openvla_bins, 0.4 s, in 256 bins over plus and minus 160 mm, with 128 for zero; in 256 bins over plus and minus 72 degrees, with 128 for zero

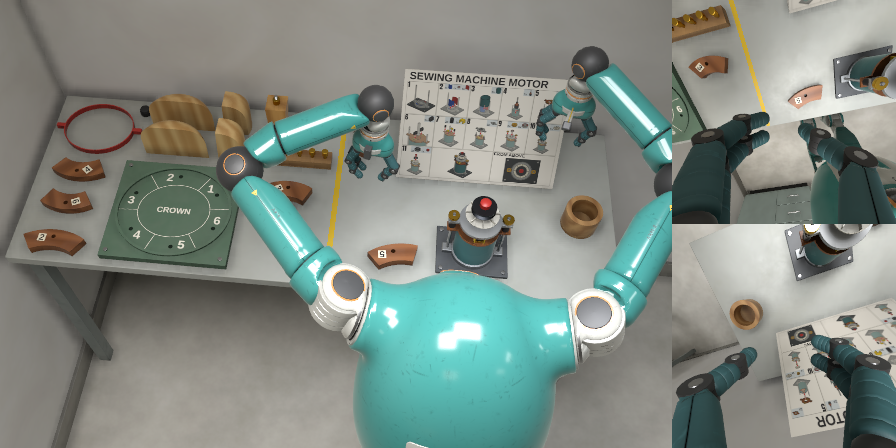R 518 -201 1718, 1 52 85, -94 -30 19, 60, tips 0 -39 146, 12 38 147, -12 38 147. L 79 -115 1673, 0 52 85, 93 31 -19, 31, tips 0 24 145, 12 -24 146, -12 -24 146. Base. Camera 1668, -1 -53 -85

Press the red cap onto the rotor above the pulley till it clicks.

128 128 128 128 128 128 120 128 128 128 128 128 128 128 128 128 118 127 128 128 128 128 63 128 128 128 128 128 128 128 128 128 128 128 128
